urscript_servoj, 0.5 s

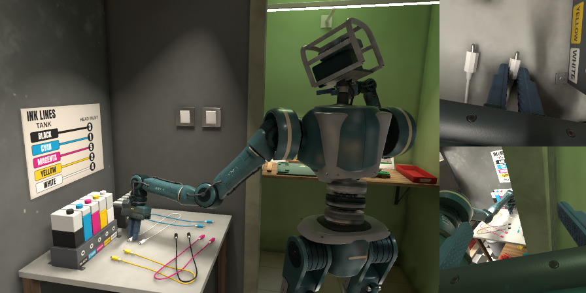R joints 60 36 -5 114 -58 81 -13, 355 -125 564, -2 99 -14, 100 2 0, 110. L joints 7 42 45 59 7 -95 87, 219 725 16, -22 16 -96, 62 79 -1, 13. Torso joints 491. Base. Camera -905 600 570, 97 -18 -18, -19 -98 1
servoj([1.0407, 0.6242, -0.0789, 1.9868, -1.0210, 1.4175, -0.2262]) # right
rq_move(0) # right
servoj([0.1136, 0.7341, 0.7833, 1.0267, 0.1293, -1.6579, 1.5271]) # left
rq_move(224) # left
set_torso([0.491])
set_base([0.000, 0.000, 0.0000])

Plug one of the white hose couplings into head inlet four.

servoj([0.1006, 0.7261, 0.7952, 1.0539, 0.1323, -1.6634, 1.5286]) # left
rq_move(255) # left
